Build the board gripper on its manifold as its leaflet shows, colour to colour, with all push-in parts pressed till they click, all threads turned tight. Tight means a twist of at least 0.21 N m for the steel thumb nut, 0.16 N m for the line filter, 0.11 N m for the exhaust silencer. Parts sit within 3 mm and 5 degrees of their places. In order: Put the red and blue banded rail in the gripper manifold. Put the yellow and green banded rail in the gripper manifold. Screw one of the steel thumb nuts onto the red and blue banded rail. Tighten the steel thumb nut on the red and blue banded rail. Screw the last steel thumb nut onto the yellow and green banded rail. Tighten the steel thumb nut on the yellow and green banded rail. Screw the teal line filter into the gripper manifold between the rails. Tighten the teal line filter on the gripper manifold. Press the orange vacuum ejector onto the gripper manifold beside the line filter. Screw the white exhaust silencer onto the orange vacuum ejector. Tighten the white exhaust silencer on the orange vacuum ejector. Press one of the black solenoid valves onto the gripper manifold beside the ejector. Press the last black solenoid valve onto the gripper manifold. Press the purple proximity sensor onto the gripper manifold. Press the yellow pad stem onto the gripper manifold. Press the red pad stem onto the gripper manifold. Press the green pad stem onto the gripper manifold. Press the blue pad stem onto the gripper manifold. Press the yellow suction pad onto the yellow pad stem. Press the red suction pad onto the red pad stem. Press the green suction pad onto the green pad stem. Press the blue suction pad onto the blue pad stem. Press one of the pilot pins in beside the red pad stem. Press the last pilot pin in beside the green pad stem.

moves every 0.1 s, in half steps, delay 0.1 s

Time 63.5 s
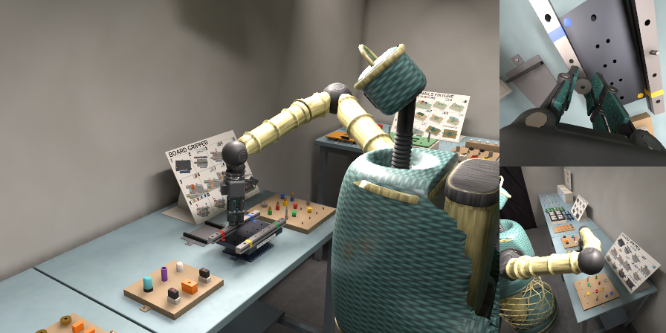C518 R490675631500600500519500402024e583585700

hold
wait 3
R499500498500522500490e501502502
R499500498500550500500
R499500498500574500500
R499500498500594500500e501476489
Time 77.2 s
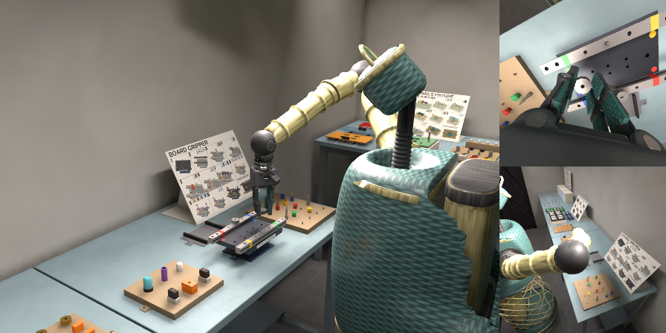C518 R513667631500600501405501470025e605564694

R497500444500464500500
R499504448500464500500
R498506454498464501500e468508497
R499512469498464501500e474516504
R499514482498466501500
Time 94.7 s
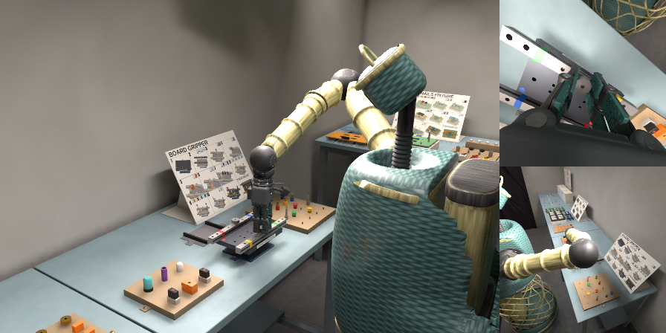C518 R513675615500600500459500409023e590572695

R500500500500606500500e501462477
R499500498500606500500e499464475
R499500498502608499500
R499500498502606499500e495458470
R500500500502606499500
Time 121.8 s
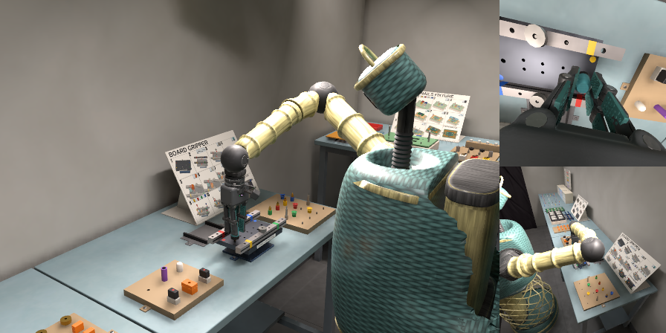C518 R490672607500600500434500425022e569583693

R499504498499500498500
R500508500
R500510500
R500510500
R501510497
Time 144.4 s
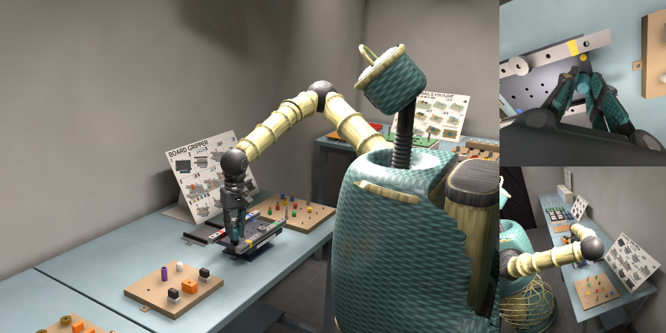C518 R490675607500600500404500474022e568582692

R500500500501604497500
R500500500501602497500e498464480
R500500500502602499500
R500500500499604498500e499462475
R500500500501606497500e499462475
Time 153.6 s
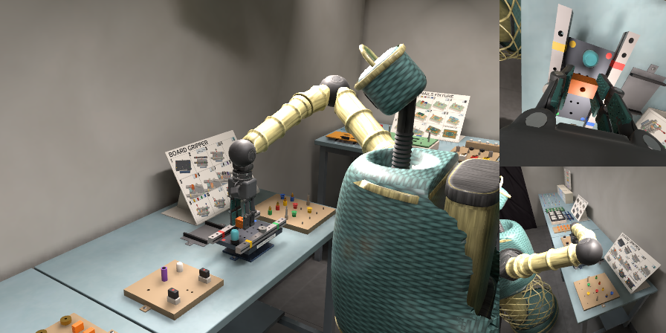C518 R496672615500600500419500559039e580578694

R502522499
hold
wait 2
R500500500
R498504501
R497508499
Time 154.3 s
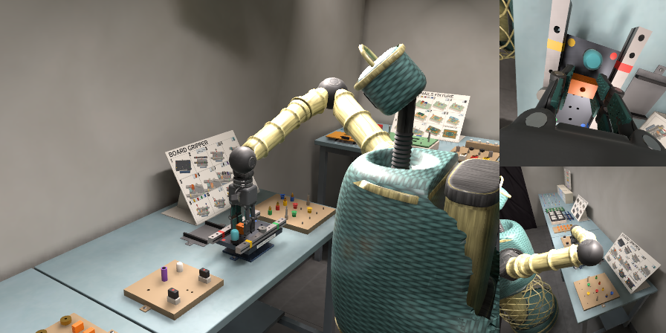C518 R497676615500600500419500559039e578580695

R499510498
R499510498
R500510500
R500510500
R500510500
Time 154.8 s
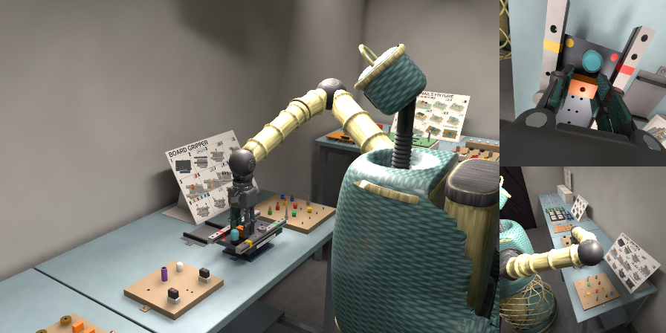C518 R496678615500600500419500559039e577581695

R501510497
R501514497
R499518498
R500522500497500499500
R500528500
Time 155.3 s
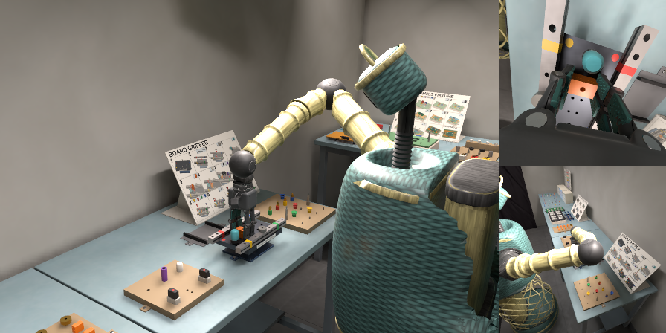C518 R496679615500600501419499559039e577581695

R502530499
R500500500
hold
hold
hold
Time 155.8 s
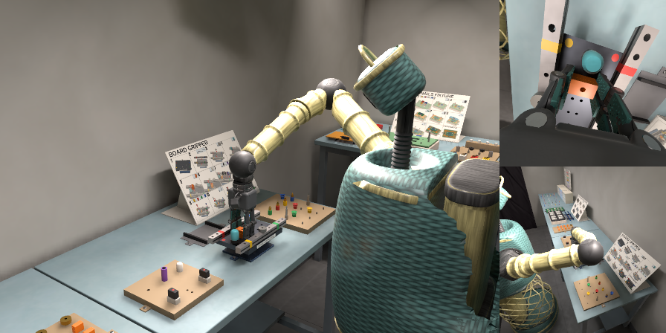C518 R496679615499600500419500559039e577580695

hold
hold
R501498497
R501496497
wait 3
R501498497499500498511
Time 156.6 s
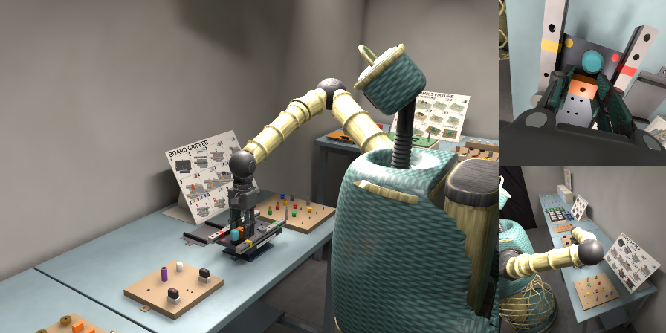C518 R496679615499600500419500559039e577580695

R501500497
R500500500
hold
hold
hold
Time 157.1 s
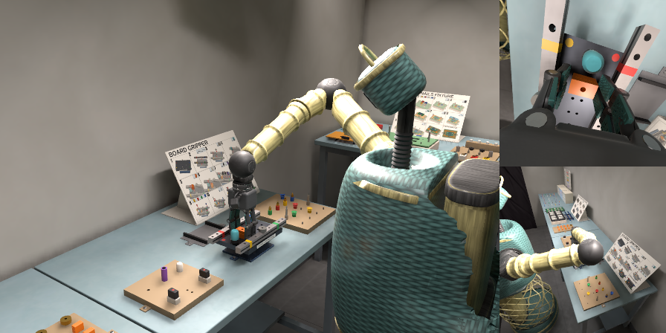C518 R496679615500600500419500559050e577580695

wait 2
R499486498
R499468498e511490501
R500458500501500502500e515488500
R497458499e511484496
R481462485e489482485
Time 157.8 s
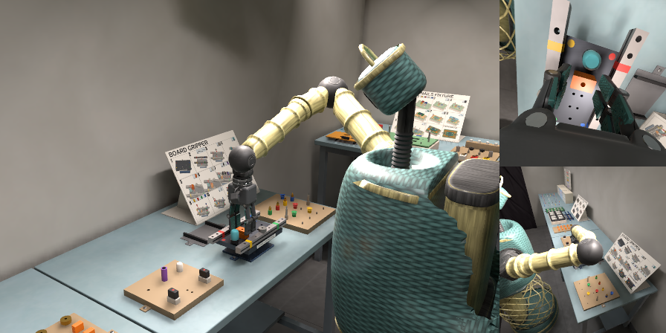C518 R496674615500600500419500559050e579578695

R459470469500500500495e460482473
R439484452e434486462
R426496443500500500492e416492453
R421508441e409500449
R420512439500500500495e411506448
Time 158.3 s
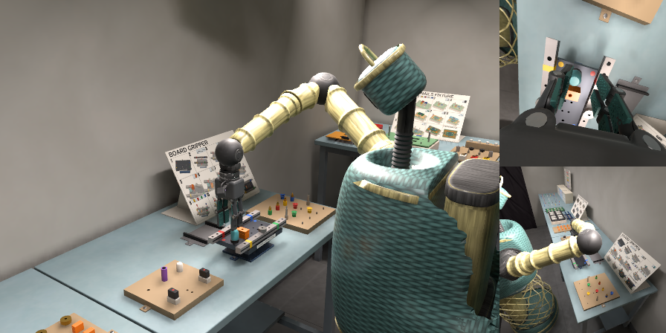C518 R484667606500600500419500559040e566574687

R423516440e415510447
R423522440501500502495e418514446
R423526440e419518441
R425530441e424524444
R429532447e432526448
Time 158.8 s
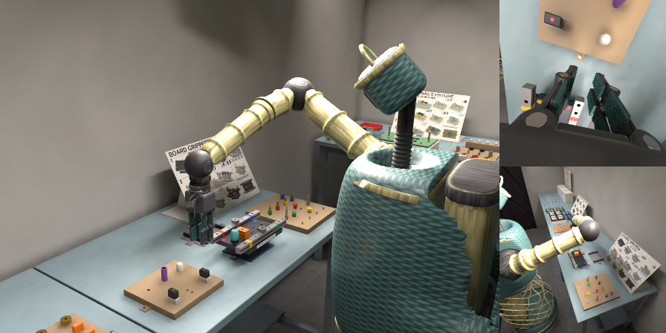C518 R463672590501600500419500559030e543577671

R440536454e442526453
R458534467
R478530482
R490516495
hold
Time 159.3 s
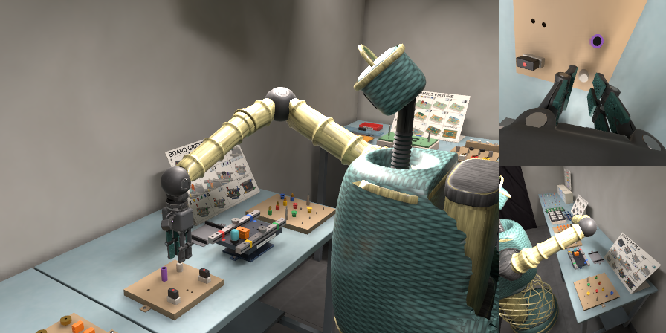C518 R449681579500600500419500559030e528584660

hold
hold
R500512500
R500526500
R500528500
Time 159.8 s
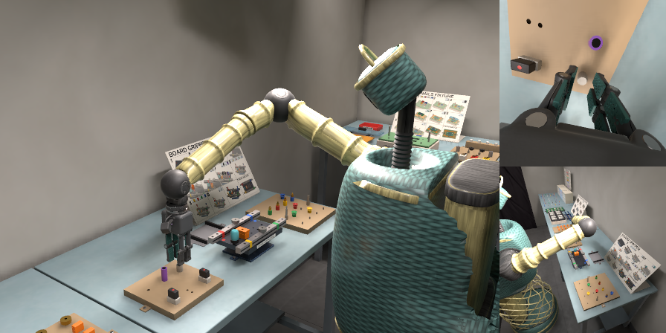C518 R448683579500600500419500559030e528584660

R500524500e495518506
R500514500e497514505
hold
hold
R502498499500500500470
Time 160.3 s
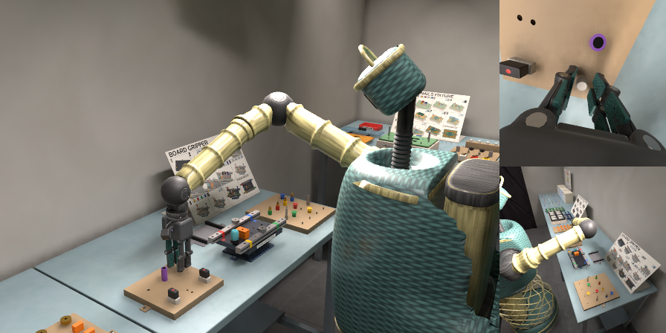C518 R448688579500600500419500559030e527587660

hold
R500500500
hold
hold
hold
R500492500
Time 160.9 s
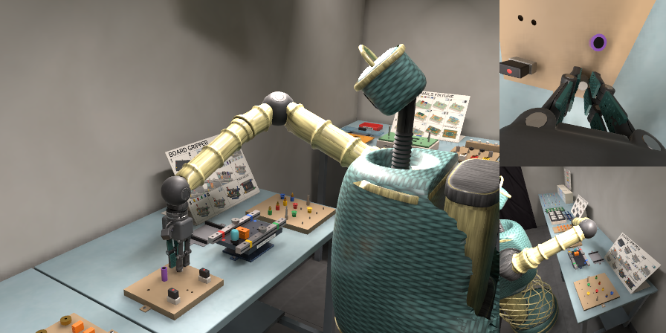C518 R448687579500600500419500559017e527587660

R500484500
R502476499
R503472503500496500500
R511466509500488500500
R519462513500480500500e524490522
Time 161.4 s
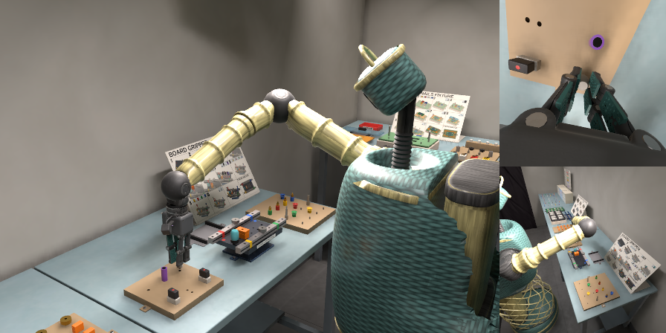C518 R449683579499600500418500558017e528584661

R527460519500472500500e531492532
R534462527499468498500e536492537
R538464528499466498500e539492538
R541468531500464500500e541494538
R542472533500464500500e543496539
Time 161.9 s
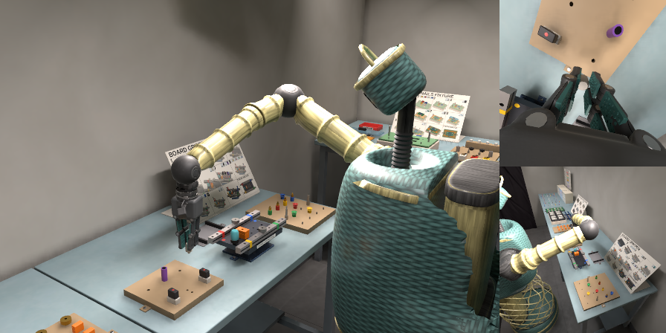C518 R457672585499600499406500534017e537581669

R544474533499466498500e543500539
R544476533501466497500e543500537
R544478535502464499500e545502536
R544480535500464500500
R546482534500466500500
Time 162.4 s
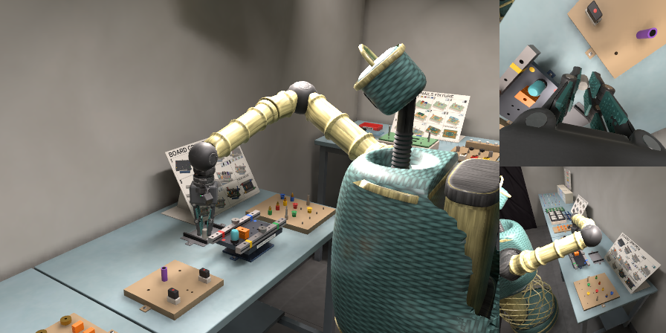C518 R469665594499600500400499501017e550581680

R547484536500466500500
R547486536501464497500e549512537
R546490534501464497500e547516538
R547492536499464498500e550514535
R547494536500466500500e552514532
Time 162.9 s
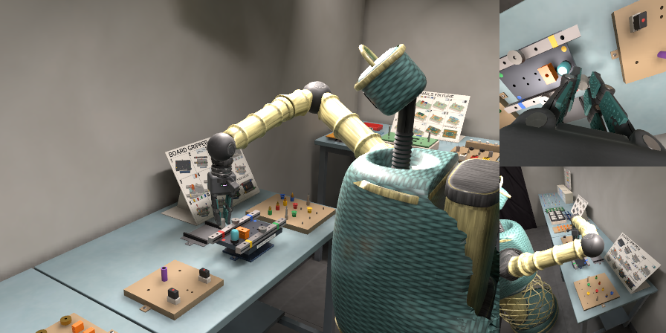C518 R482661604499600500405499467017e564583690

R549498535500466500500e552518532
R544506533500466500500e547522530
R538514528500466500500e541522525
R527520521501466497500e527522519
R516524512501468497500e510522514
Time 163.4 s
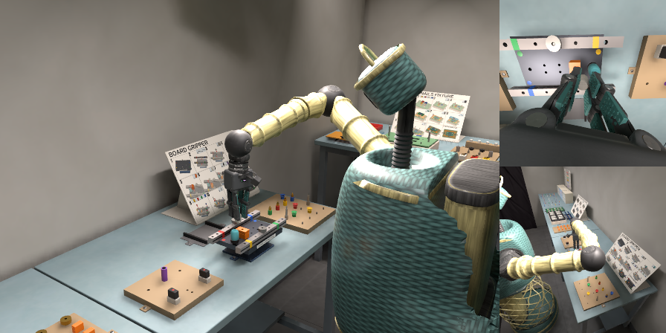C518 R494662614499600499421499438017e578588699

R508524504500476500500
R503516501500486500500
R500508500
hold
R499500498
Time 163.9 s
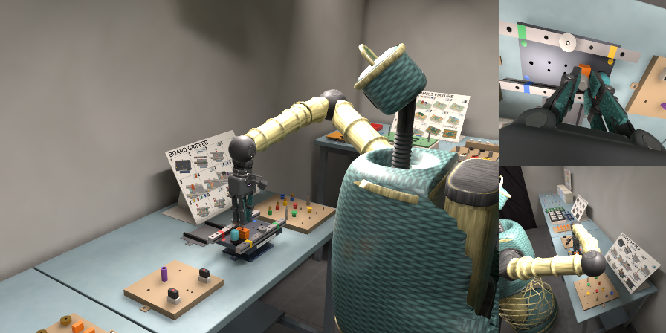C518 R496667615500600499434500425017e580592701

hold
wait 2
R499502498
R499504498
R502506499
R502508499
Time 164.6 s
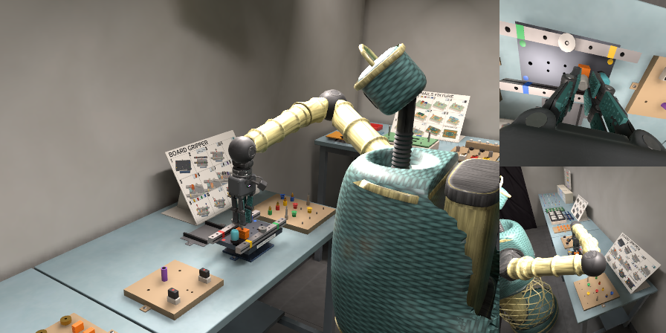C518 R496668615500600499434500425017e579592701

R500510500
R499510498
R499506498
hold
hold
R500500500
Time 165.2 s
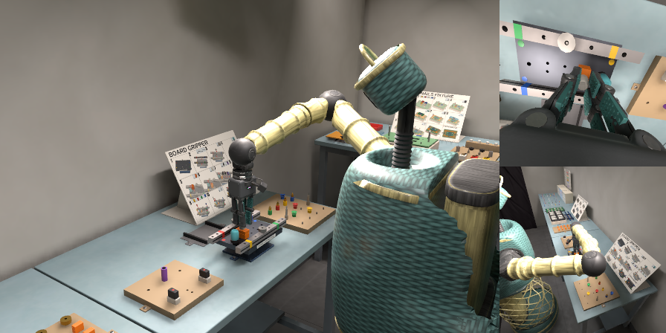C518 R496669615500600500434500425017e579592701

hold
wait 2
R499504498500522500504
R499506498500548500500e499490496
R501506497500574500500
R499506498500594500500e500480492
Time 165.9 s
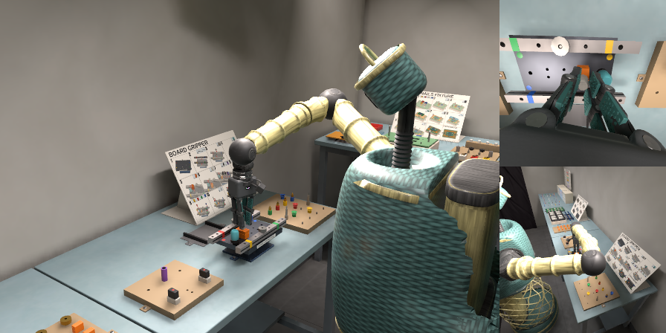C518 R496669615500600500418499443017e579591700

R499506498499604498500
R499506498499606498500e499476490
R501506497500606500500
R501506497499606498500e501474489
R499506498499606498500e498476488
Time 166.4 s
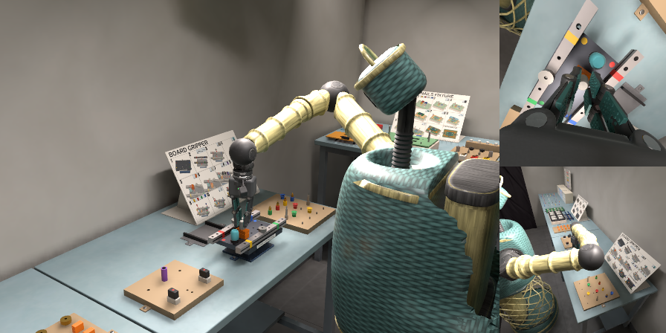C518 R496669615499600500407499536017e580583698

R501506497499606498500
R501506497499606498500e500470485
R501506497499608498500
R501506497499608498500e499468482
R501506497499606498500
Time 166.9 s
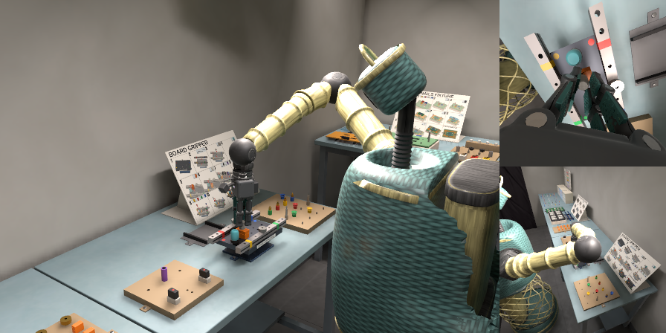C518 R496669615499600500480500598017e581575693

R501506497499606498500e498466480
R501506497499606498500
R501506497497606499500e499462475
R501506497499606498500e496464474
R501506497499606498500e497460470
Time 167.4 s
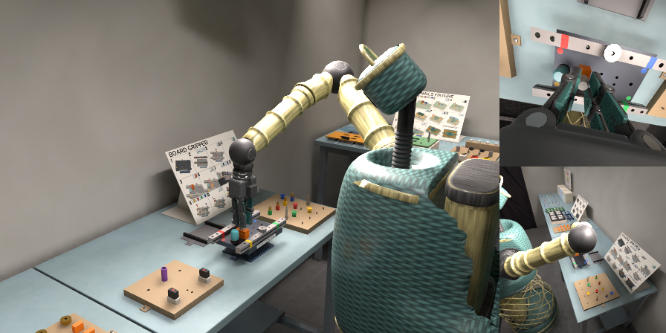C518 R496669615499600500572501570017e581564687

R501506497499608498500e498456465
R501506497499608498500e495454462
R501506497499604498500e495452458
R501506497499592498500e493456458
R501506497500572500500e496466466
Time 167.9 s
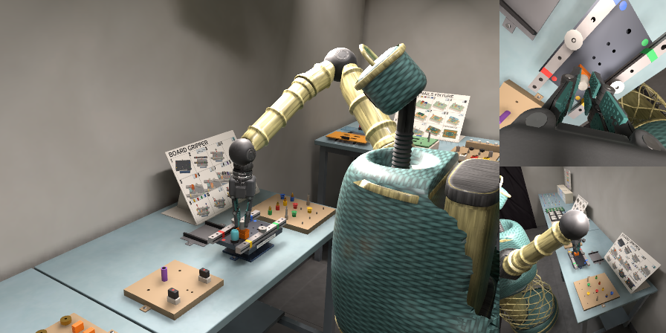C518 R496669615499600499598500480017e580552677

R501506497502542499500
hold
R501506497499502498500
hold
hold
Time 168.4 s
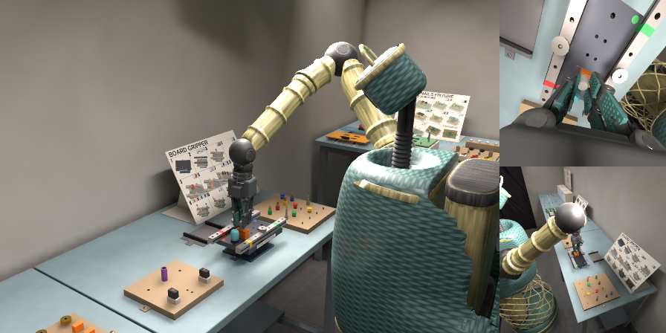C518 R496669615499600500589500455017e580547672

R501502497500500500510
R501500497500496500500
R501500497499478498500
R500498500499454498500e501528529
R498500501500426500500
